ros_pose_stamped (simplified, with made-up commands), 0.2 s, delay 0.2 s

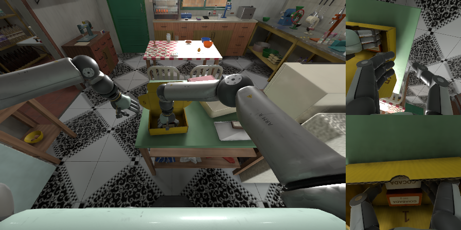R 581 31 26, 5 -1 -100, -9 100 -1, 83, tips 0 -53 145, 23 48 147, 0 48 147, -23 48 147. L 569 232 175, 20 -20 -96, -8 97 -21, 40, tips 0 30 145, 23 -28 147, 0 -28 147, -23 -27 147. Base. Head 0 49. Camera 134 2 660, 66 0 -75, 0 -100 0
right_pose: {position: {x: 0.5805, y: 0.0314, z: 0.0255}, orientation: {x: -0.046, y: 0.999, z: -0.004, w: 0.025}}
right_gripper: {position: 0.0833}
right_thumb: {thumb_x: 0.0000, thumb_y: -0.0526, thumb_z: 0.1448}
right_index: {index_x: 0.0230, index_y: 0.0483, index_z: 0.1472}
right_middle: {middle_x: 0.0000, middle_y: 0.0483, middle_z: 0.1469}
right_ring: {ring_x: -0.0230, ring_y: 0.0484, ring_z: 0.1467}
left_pose: {position: {x: 0.5690, y: 0.2316, z: 0.1748}, orientation: {x: -0.049, y: 0.989, z: -0.103, w: 0.095}}
left_gripper: {position: 0.0398}
left_thumb: {thumb_x: 0.0000, thumb_y: 0.0295, thumb_z: 0.1449}
left_index: {index_x: 0.0230, index_y: -0.0279, index_z: 0.1466}
left_middle: {middle_x: 0.0000, middle_y: -0.0280, middle_z: 0.1467}
left_ring: {ring_x: -0.0230, ring_y: -0.0275, ring_z: 0.1466}
base: {forward: 0.0000, left: 0.0000, turn_left: 0.000}
head: {pan: -0.002, tilt: 0.850}

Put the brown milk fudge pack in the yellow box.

right_pose: {position: {x: 0.5805, y: 0.0314, z: 0.0254}, orientation: {x: -0.046, y: 0.999, z: -0.005, w: 0.025}}
right_gripper: {position: 0.0953}
right_thumb: {thumb_x: 0.0000, thumb_y: -0.0575, thumb_z: 0.1448}
right_index: {index_x: 0.0230, index_y: 0.0556, index_z: 0.1472}
right_middle: {middle_x: 0.0000, middle_y: 0.0554, middle_z: 0.1470}
right_ring: {ring_x: -0.0230, ring_y: 0.0556, ring_z: 0.1468}
left_pose: {position: {x: 0.5691, y: 0.2317, z: 0.1748}, orientation: {x: -0.049, y: 0.989, z: -0.103, w: 0.095}}
left_gripper: {position: 0.0405}
left_thumb: {thumb_x: 0.0000, thumb_y: 0.0300, thumb_z: 0.1448}
left_index: {index_x: 0.0230, index_y: -0.0280, index_z: 0.1466}
left_middle: {middle_x: 0.0000, middle_y: -0.0284, middle_z: 0.1467}
left_ring: {ring_x: -0.0230, ring_y: -0.0278, ring_z: 0.1466}
base: {forward: -0.0001, left: 0.0001, turn_left: 0.001}
head: {pan: 0.000, tilt: 0.849}
